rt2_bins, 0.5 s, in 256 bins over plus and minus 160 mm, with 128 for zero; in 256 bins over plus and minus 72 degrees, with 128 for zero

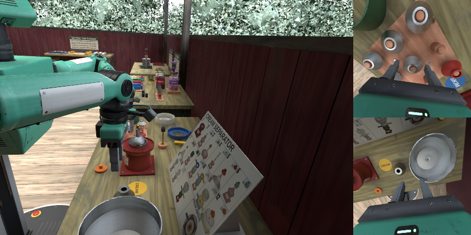R 456 -293 210, 0 -1 -100, -7 -100 1, 41. L 427 324 32, -1 0 -100, 66 -75 -1, 70. Base. Camera 532 -791 537, 15 92 -37, 99 -13 6

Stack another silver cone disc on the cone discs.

0 128 128 128 128 128 128 160 128 128 124 128 128 128 93 128 128 128
